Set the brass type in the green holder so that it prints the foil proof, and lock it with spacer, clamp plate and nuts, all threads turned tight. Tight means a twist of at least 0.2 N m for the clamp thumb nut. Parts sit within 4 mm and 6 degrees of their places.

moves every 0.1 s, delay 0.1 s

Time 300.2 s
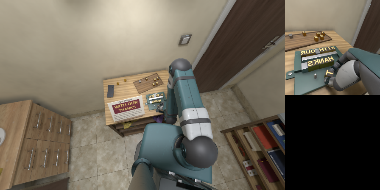C564 R537729333454585526554504584004t516534624i516561625m507545563e546606332 E514563

R500499501500499499500t500497500i500503500
R499498501497494494500t500495500i500505500
R498497502494488488500t500491500i500508500m500501503
R498496503492481483500m500500506
R497496503492476480500i499504500
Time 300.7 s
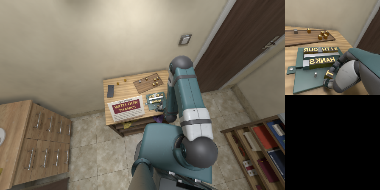C564 R537729333459590518546503589012t516529624i516566625m507545563e546601332 E514563

R496495502494473480500m499500506
R496496502496471480500t500499501m499499505
R496497501499471480500m500500502
R496498501501470481500m500500502
R496499499503470481500m500500502
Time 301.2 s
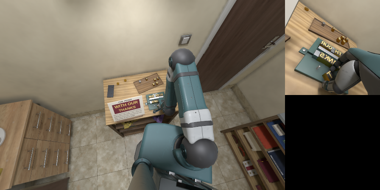C564 R537727334496600498494502600019t515523625i515570625m506544572e542589329 E514563

R496500499505470481500
R497502498507470481500
R497503497509471481500m500500501
R497504496512472482500
R498504496513475483500
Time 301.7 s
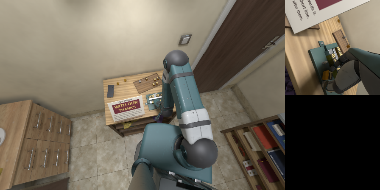C564 R536727334528595517443502582019t515523625i515570625m506544574e537591329 E514563

R499503496513480486500
R499502497511486490500
R499502498506492494500
R500501500
hold
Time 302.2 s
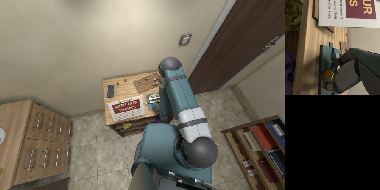C564 R536728333537583542423502564019t515523625i515570625m506544574e533601330 E514563

hold
Rt500506500i500495500
hold
Rt500506500i500495500
Rt499506500i500495500
Ri500495500
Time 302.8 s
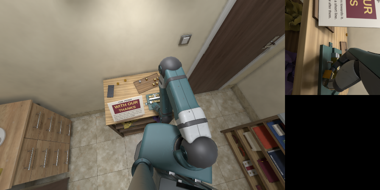C564 R536728333537583542423502564013t516528625i515567625m506544574e533601330 E514563

Rt500501499i500498499
Rt501505498i501495498m500500499
Rt501509497i501491497m500500497
R500500500500501501500t501510497i501491498
R500500501496506504500m500500497
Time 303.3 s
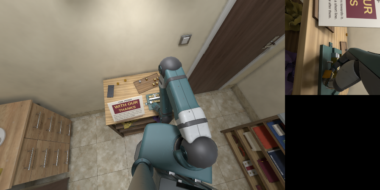C564 R536728333537583542423502564009t516530624i515564625m506544573e533601330 E514563

R501501502492511508500m500500497
R501501503489515511500t500508498m500500497
R502500503488518513500m500500497
R502500503489521514500
R502500502491522514500m500500497
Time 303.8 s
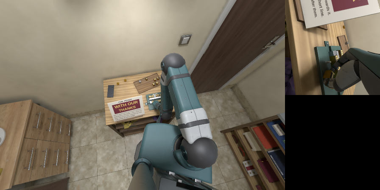C564 R536729334531593522438502579008t515531624i515564625m506544569e536594330 E514563

R503500502492522514500
R503501501493522514500
R503501501495521513500t502508498m500500497
R503501500497519512500
R502501500498516510500
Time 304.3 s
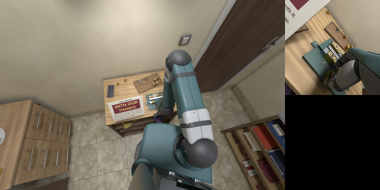C564 R537729334510600501473502596008t515531624i515564625m506544565e540590329 E514563

R501501500499513508500
R500501500499507505500
R500501500
R500501500500500500500
hold
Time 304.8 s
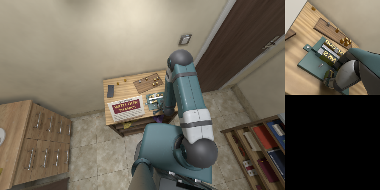C564 R537729334497600498491502600008t515531624i515564625m507544563e541591330 E514563

R500500500
R500495500
R501488501
R505482507500500499500
R510481515500500497500
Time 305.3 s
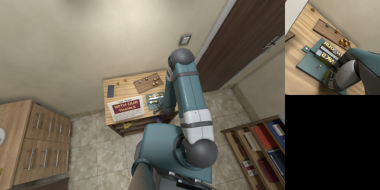C564 R537726334498600498491502600008t516531624i515564625m507544563e542588329 E514563

R515488522500500496500
R518496526501500496500
R517502524501500496500
R514507519500499497500
R509513511500500498500
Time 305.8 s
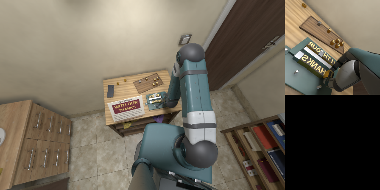C564 R544722345503600499491502600008t516531624i515564625m507544563e548581327 E514563

R503516504
R498512500
R494507498500500501500
R494503498
R495502499500500501500
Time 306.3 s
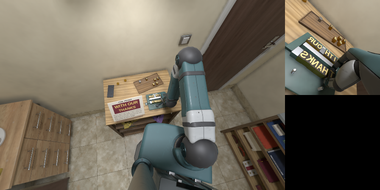C564 R545728347504600498491502600008t516531624i515564625m507544563e549587329 E514563

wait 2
R499499499
hold
Rt501506499i501493498m500501500
R500501500t500502500i500498500
Rt500499500i500501500m500499500
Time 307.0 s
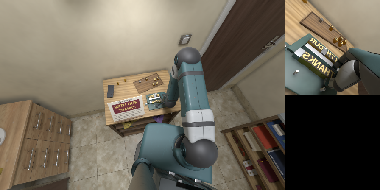C564 R544729347504600498491502600008t515531624i515564625m507544563e548588329 E514563

Rt500497500i500503500m500499500
Rt500496500i500504500
R500495499i500503500
R500489499m500500503
R499483499m500500506
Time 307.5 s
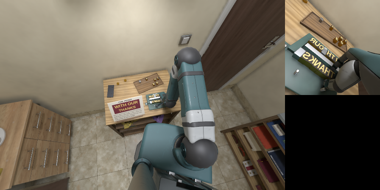C564 R544728347504600498491502600014t515527624i515568626m507544563e548587329 E514563

R497480503500499500500
R488484515501496500500t500499500m500500503
R479490528502494500500m500500502
R471495538503493500500m500500502
R467497543503492500500t501499500
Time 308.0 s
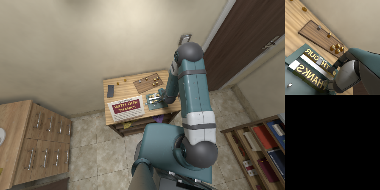C564 R540720351504600500487501599015t514526624i515569626m507543569e544579327 E514563

R464498544503491499500m500500502
R463499543504492500500m500500502
R461501541504492500500m500500502
R460502539504492500500m500500502
R460504536505492500500m500500502
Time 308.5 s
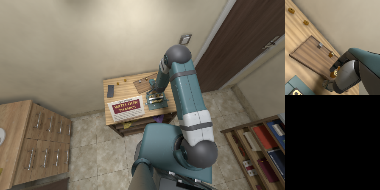C564 R520720376504600507471495596016t515525624i515569626m507543572e534582326 E514563

R460506533505493500500
R464506528504494501500
R470506522504495501500
R478505515503496500500
R484504510503497500500
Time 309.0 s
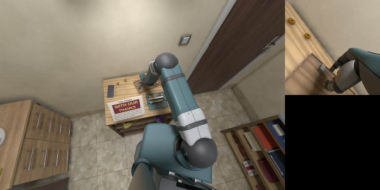C564 R501722393503599514460488591016t515525624i515569626m507543573e526593327 E514563

R491501505
hold
hold
R500500500
R500501501t500501500i500498500
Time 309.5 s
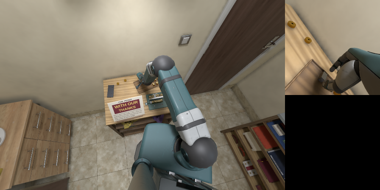C564 R497723395503599517457486589016t515525624i515569626m507543574e524596327 E514563

R499505504i500499500
R498509506
R498512505500500500500
R499513502
R499511501
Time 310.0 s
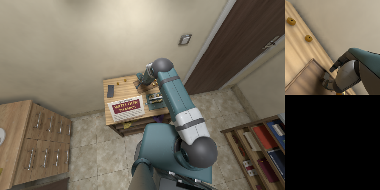C564 R496727397503599516457486589014t515526624i515568626m507543574e524600327 E514563

R500508500
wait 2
R500500500
hold
Rt500504500i500494500
hold
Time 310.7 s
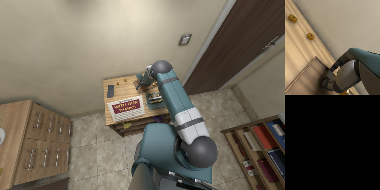C564 R496730398503599516457486589014t515526624i515568626m507543574e524603328 E514563

Rt500504500i501494500
Rt499501500i500498499
Rt500503499i501495498
Rt500507498i501491497m500500498
R500499500t501509497i501490497m500500497
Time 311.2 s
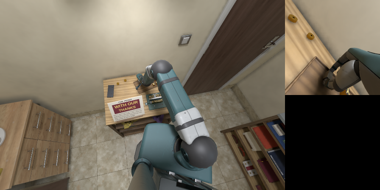C564 R496730398503599516457486589010t515528625i515563626m507543574e524603328 E514563

R500494500i501491498
R500487500t501509498i501492498m500500497
R501477499m500500497
R503469497m500500497
R511467483499501500500
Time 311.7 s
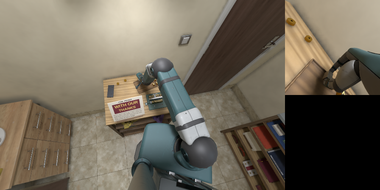C564 R496727397502599517457486589008t515529624i515561625m507543570e524598327 E514563

R520471468499502500500m500500497
R529482455498502499500
R533492448498503499500
R535498445498504499500m500500497
R536501444498504499500
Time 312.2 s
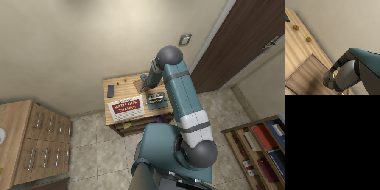C564 R505713383503599515460487591008t515529624i515562625m507544566e528580323 E514563

R536503444498505499500
R536506444497505499500m499501499
R536508445497506499500
R536511446498506499500
R531515453498506500500
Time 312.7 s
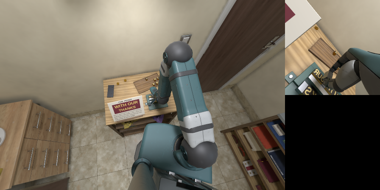C564 R524714353505599512467491594009t515529624i515562625m507544563e535576324 E514563

R526519462498506500500
R516523477
R507526490
R502521498
R501513500500501500500
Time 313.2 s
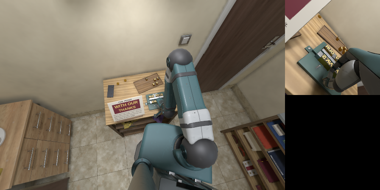C564 R536724333506599509476493597009t515529624i515562625m506544563e540591329 E514563

R501506500500502502500
R501503501499504503500
hold
hold
hold
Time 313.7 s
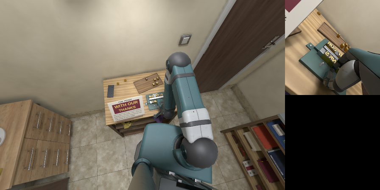C564 R537729334504600508480493598009t515529624i515561625m506544563e541594331 E514563

R500495500
R501489501500501500500
R506483507
R511481513500501498500
R517487520501501496500
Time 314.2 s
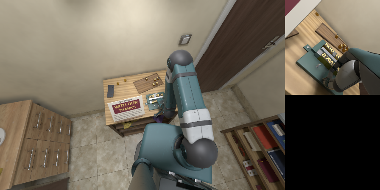C564 R538725335504600508481493598009t515529624i515561625m506544563e542590329 E514563

R520496524501501495500
R519500524501501495500
R517501521501500496500
R513505515501500497500
R508510509500500498500
